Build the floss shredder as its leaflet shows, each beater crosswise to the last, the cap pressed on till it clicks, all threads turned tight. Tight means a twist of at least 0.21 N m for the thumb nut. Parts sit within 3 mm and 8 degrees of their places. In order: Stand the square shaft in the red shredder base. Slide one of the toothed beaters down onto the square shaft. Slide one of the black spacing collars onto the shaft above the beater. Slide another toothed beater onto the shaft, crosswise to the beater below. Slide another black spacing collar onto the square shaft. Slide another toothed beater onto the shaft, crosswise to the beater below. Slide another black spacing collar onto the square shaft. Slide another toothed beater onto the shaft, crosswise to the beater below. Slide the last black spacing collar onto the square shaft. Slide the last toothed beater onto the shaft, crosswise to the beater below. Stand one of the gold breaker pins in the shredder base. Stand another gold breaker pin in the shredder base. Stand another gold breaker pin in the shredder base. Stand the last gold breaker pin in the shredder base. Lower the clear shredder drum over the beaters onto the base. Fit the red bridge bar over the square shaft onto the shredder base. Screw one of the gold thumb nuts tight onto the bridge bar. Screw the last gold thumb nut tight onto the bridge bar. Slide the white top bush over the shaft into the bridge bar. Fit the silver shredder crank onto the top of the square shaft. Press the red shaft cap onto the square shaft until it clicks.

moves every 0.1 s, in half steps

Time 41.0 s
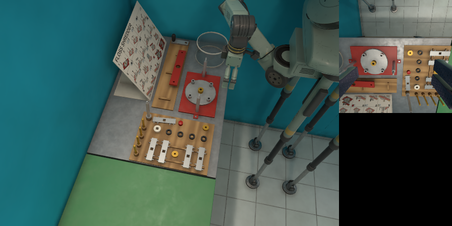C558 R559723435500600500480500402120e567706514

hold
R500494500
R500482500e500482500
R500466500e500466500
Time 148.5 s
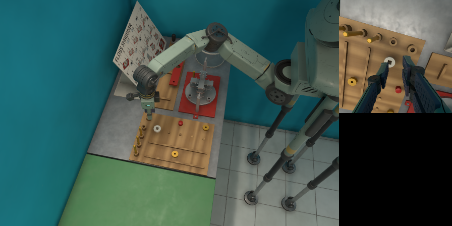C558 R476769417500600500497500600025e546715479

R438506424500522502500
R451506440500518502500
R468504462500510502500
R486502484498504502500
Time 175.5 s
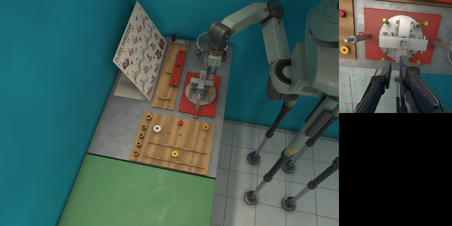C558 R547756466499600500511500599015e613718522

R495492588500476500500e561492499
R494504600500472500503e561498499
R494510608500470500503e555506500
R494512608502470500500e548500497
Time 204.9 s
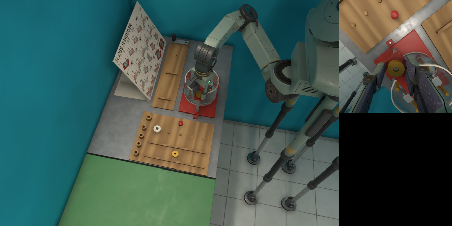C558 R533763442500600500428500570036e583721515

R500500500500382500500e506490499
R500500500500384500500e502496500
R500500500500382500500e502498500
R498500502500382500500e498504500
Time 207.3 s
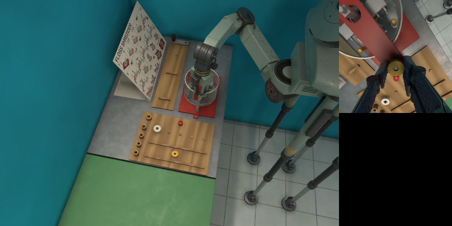C558 R533763442500600499565499424028e581725516

R500500500500500500490
hold
hold
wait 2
R500500500500546500500e514472498
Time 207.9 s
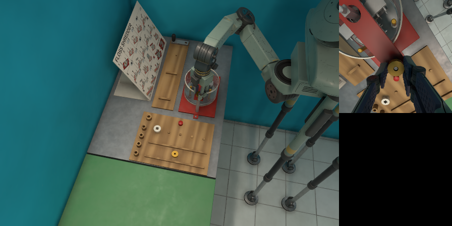C558 R533763442500600499564499424028e581725516

R500500500502592500500
R500500500502618500500
R500500500500616500500
R500500500500618502500e521464495
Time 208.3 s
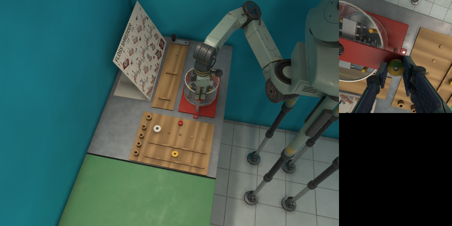C558 R533763442500600500498500400028e586714514

R500500500500620502500e514478496
R500500500500620500500e504492497
R500500500500618500500e500496498
R500500500500618500500e500500500
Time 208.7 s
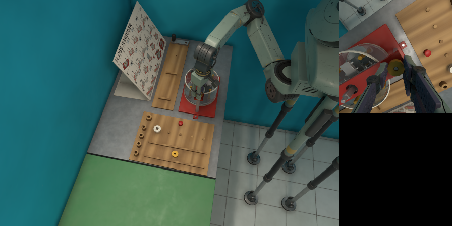C558 R533763442500600500424500434028e588712514

R500500500500620500500e498502500
R500500498500620500500e498502500
R500500498500616500500e498500500
R500500498500616500500e498502500
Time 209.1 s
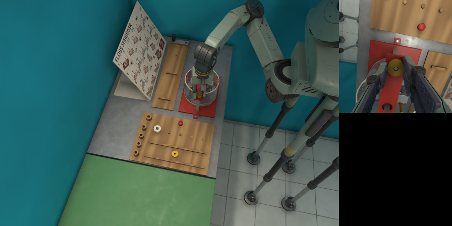C558 R533763442500600500401500512028e588712514

R500500498500620500500e498502500
R500500498500620500500e502494498
R500500498500618500500e500498500
R500500498500618500500e496506503
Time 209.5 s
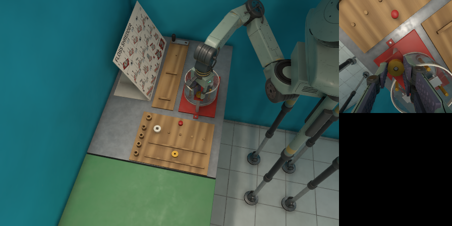C558 R533763442500600500443500582028e588711514

R498500498500618500500e498500500
R498500500500616500500e500500500
R498500500500618500500e504494499
R498500500500618500500e502498500
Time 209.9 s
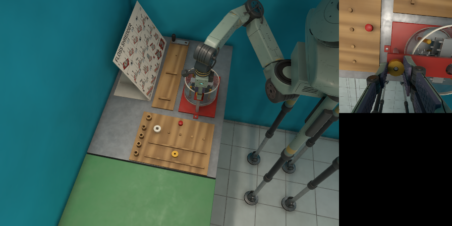C558 R533763442501600500522500597028e587711514

R498500500500620502500e498506502
R498500500500618500500e500500500
R498500500500616500500e502496500
R498500500500618500500e502498500
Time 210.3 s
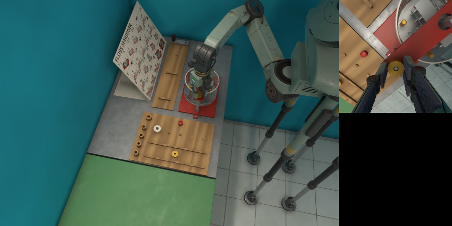C558 R533763442500600500587500549028e588711513

R498500500500614500500e504494499
R500500500500594500500
R500500500500570500510e513474494
R500500500500538500508
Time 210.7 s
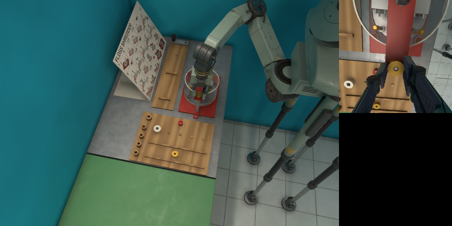C558 R533763442500600500599500483029e589708513

hold
R500502500500502500500
R500500500500492500500
R500500500500454500500
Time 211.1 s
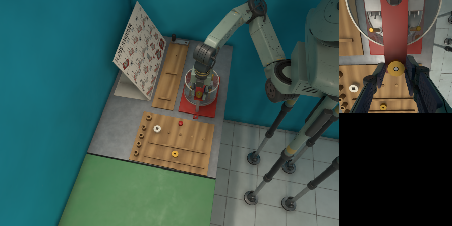C558 R533763442500600500598500478036e589707513

R500500500500410500500
R500500500500386500500e469560513
R500500500500382500500
R500500500500384500500e478538503
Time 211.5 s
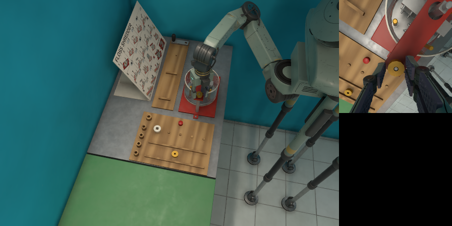C558 R533763442500600500588500547036e584718515

R502500498500382500500e488522504
R502500500502382502500e498502500
R502500500500382502500e500502500
R500500500500382500500e502496500
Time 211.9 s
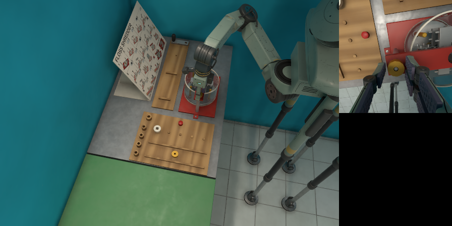C558 R533763442500600500524500597036e583720515

R500500500500382500500e502498500
R500500502500384500500e498504500
R502500502500382500500e502502502
R500500500500382500500e500500500
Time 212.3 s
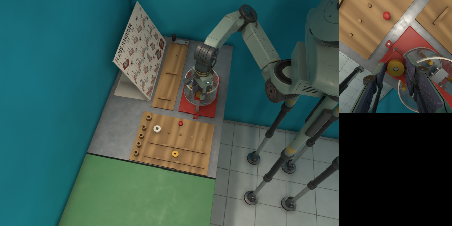C558 R533763442500600500444500583036e583721515

R500500500500382500500e502498500
R500500500500382500500e502498500
R500500502500384500500e498504500
R500500502500380500500e502498500
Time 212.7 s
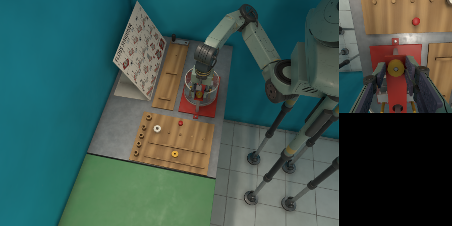C558 R533763442500600500401500514036e583721515

R498500500500382500500e500502502
R500500500500382500500e500500500
R498500500500382500500e500500500
R500502502500382500500e498506500
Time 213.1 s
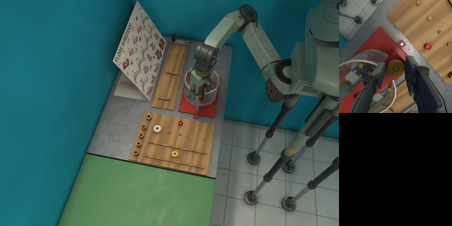C558 R533763442500600500424500435036e583721515

R500500500500384500500e502496500
R500500500500384500500e498500498
R498500500500382502500e500498498
R498500498500382500500e500498500
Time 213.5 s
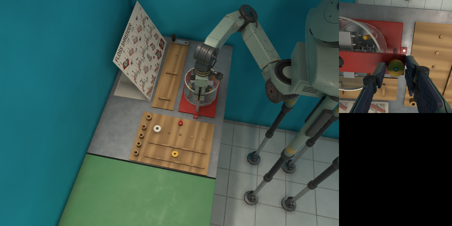C558 R533763442500600500497500400036e583721515

R500500500500388500500e498500498
R500500500500404500500
R500500500500430500500
R500500500500460500500
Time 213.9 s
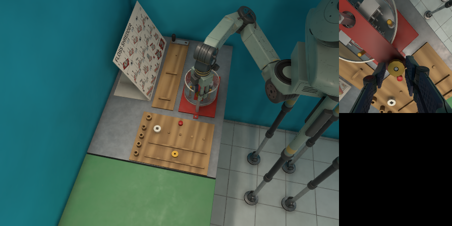C558 R533763442500600500560500420036e582724516

hold
R500500500
R500500500502502500484
hold
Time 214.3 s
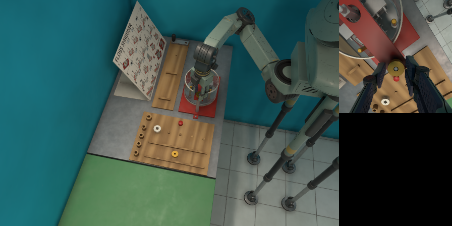C558 R533763442500600500564500424035e581725516

R500500500500500500500
hold
hold
hold
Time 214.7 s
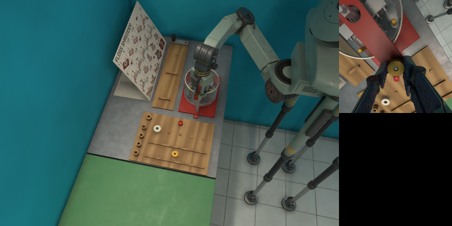C558 R533763442500600500564500424028e581725516

hold
hold
R500500500500546500500
R500500500500592500500e526450496
R500500500500616500500
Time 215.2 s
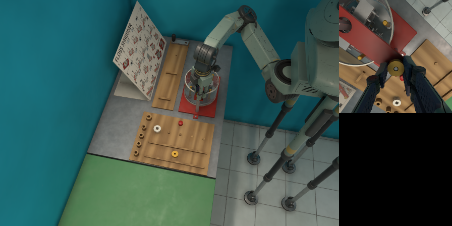C558 R533763442500600500538500407028e583720515

R500500500500616500500
R500500500500616500500e521460493
R500500500500618500500e510482497
R500500500500620500500e502498500
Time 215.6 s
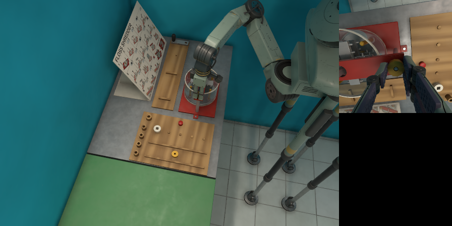C558 R533763442500600500457500410028e588712514

R500500500500618500500e498504502
R500500500500618500500e504494499
R500500500500620500500e500498500
R500500498500620500500e496506501
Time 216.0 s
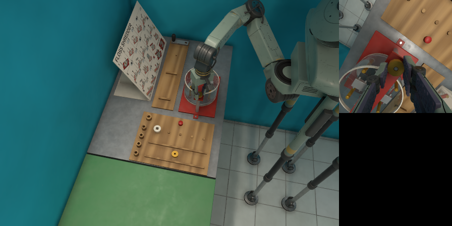C558 R533763442500600500404500472028e588712514

R500500498500618500500e500500500
R500500498500618500500e500500500
R500500498500618500500e502494498
R500500498500616500500e500498500
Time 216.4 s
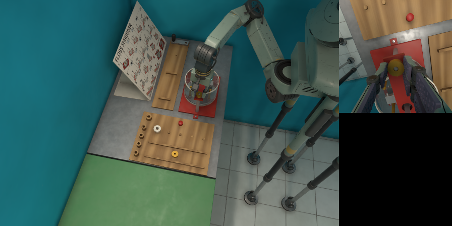C558 R533763442500600500415500552028e588712514

R500500498500618500500e496506503
R500500498500620500500e498500500
R498500498500618500500e500498500
R498500498500618500500e500498498
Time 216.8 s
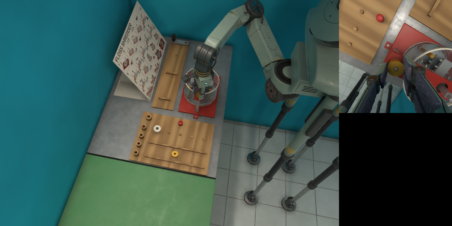C558 R533763442500600500482500598028e587711514

R498500500500618500500e500502500
R498500500500620500500e498502500
R498500500500616500500e498502500
R498500500500618500500e502494498
